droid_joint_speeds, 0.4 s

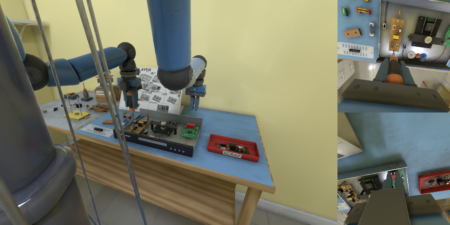R joints 25 10 85 0 -95 0, 460 -393 114, 0 0 -100, -42 -91 0, 11. L joints -44 12 91 0 -103 -163, 393 -84 165, 0 -1 -100, -44 -90 1, 29. Torso joints 836. Base. Camera -272 -214 436, 90 -6 -43, -6 -100 1

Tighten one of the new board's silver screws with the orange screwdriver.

[0.00, 0.00, -0.01, 0.00, 0.00, 0.00, 0.88, -0.01, -0.01, 0.02, 0.00, 0.01, 2.01, 1.00, 0.000, 0.000, 0.000, 0.000]
